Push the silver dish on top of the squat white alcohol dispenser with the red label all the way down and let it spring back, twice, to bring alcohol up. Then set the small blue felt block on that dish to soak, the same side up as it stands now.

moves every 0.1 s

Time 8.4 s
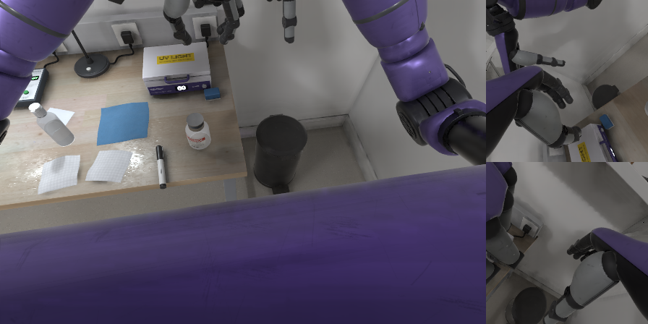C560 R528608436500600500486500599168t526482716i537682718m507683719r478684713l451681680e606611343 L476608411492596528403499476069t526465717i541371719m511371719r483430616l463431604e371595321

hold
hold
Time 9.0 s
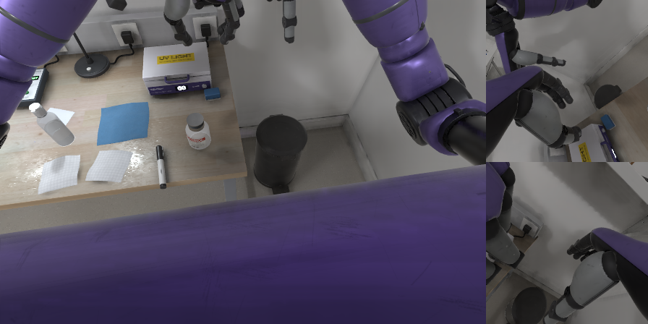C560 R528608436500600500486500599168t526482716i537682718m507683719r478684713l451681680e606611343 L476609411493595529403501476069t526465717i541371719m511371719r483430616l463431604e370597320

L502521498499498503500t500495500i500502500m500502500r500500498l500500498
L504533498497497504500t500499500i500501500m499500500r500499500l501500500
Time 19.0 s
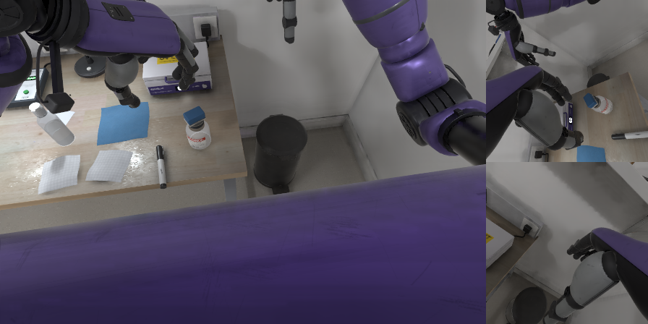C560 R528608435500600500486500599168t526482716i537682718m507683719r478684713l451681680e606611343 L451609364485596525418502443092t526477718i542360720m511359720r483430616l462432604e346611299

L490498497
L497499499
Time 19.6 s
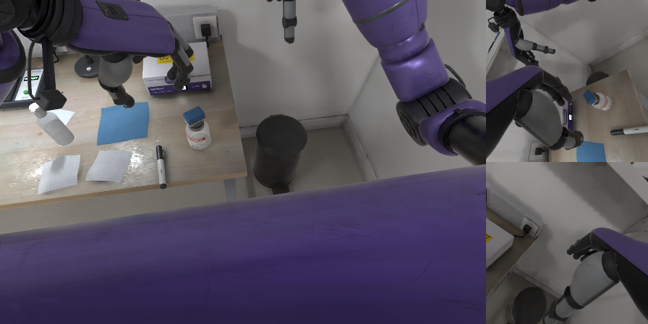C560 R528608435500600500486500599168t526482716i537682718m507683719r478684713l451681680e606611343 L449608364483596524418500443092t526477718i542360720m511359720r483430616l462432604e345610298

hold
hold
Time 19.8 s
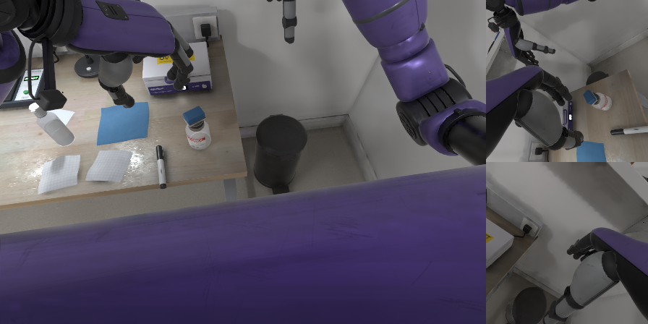C560 R528608435500600500486500599168t526482716i537682718m507683719r478684713l451681680e606611343 L449608364483596524418500443092t526477718i542360720m511359720r483430616l462432604e345610298

hold
hold
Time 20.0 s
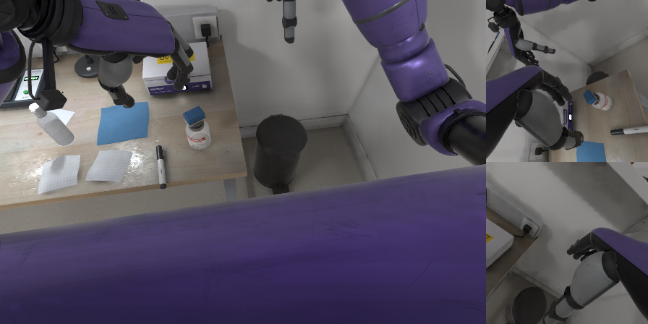C560 R528608435500600500486500599168t526482716i537682718m507683719r478684713l451681680e606611343 L449608364483596524418500443092t526477718i542360720m511359720r483430616l462432604e345610298

hold
hold
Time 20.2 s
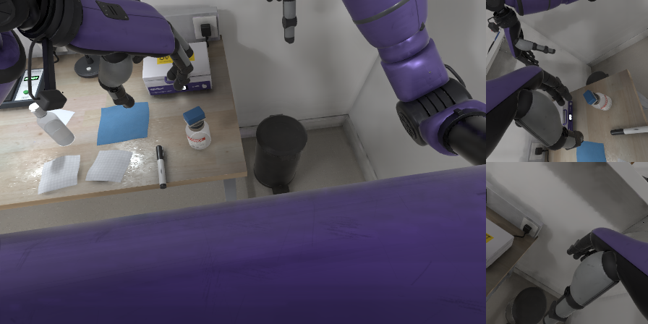C560 R528608435500600500486500599168t526482716i537682718m507683719r478684713l451681680e606611343 L449608364483596524418500443092t526477718i542360720m511359720r483430616l462432604e345610298

hold
hold
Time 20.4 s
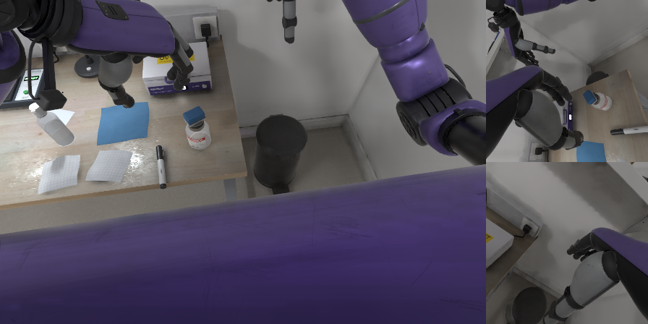C560 R528608435500600500486500599168t526482716i537682718m507683719r478684713l451681680e606611343 L449608364483596524418500443092t526477718i542360720m511359720r483430616l462432604e345610298

hold
hold
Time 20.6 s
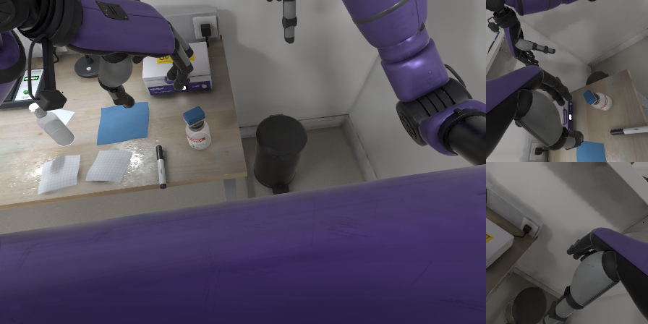C560 R528608435500600500486500599168t526482716i537682718m507683719r478684713l451681680e606611343 L449608364483596524418500443092t526477718i542360720m511359720r483430616l462432604e345610298

done
